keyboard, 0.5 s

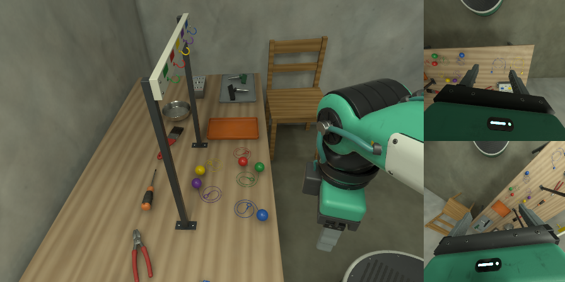R 323 88 770, 0 100 0, -66 0 -75, 110. L 149 390 234, 1 100 2, -30 3 -95, 71. Camera 811, -6 66 75, 100 8 0

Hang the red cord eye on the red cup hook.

L> a11 w70 q6 x5
